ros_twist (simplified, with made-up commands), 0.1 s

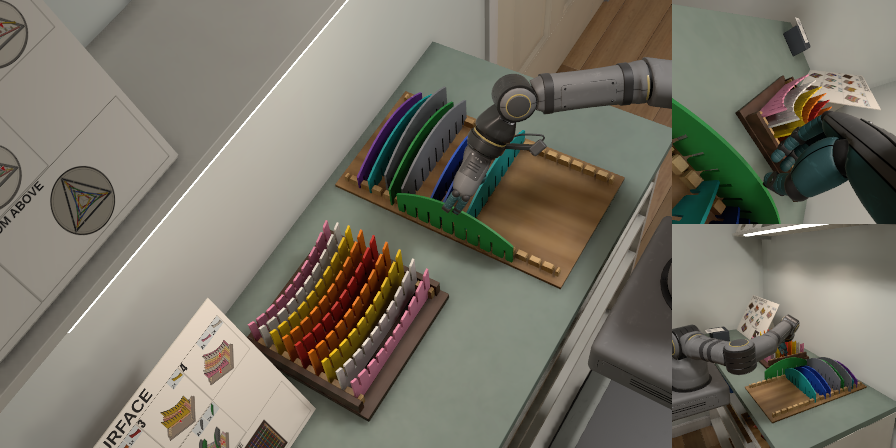R 484 49 129, 29 6 -95, -1 100 5, 12, tips 12 27 104, 17 52 106, 3 52 105. Base. Camera 9 821 1453, 40 -39 -83, -82 -55 -14

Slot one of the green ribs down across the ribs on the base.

twist: {linear: {x: 0.000, y: 0.000, z: 0.000}, angular: {x: 0.00, y: 0.00, z: 0.00}}
gripper: {position: 0.012}
thumb: {thumb_x: 0.000, thumb_y: 0.000, thumb_z: 0.000}
index: {index_x: 0.000, index_y: 0.000, index_z: 0.000}
middle: {middle_x: 0.000, middle_y: 0.000, middle_z: 0.000}
cmd_vel: {linear: {x: 0.000, y: 0.000}, angular: {z: 0.00}}
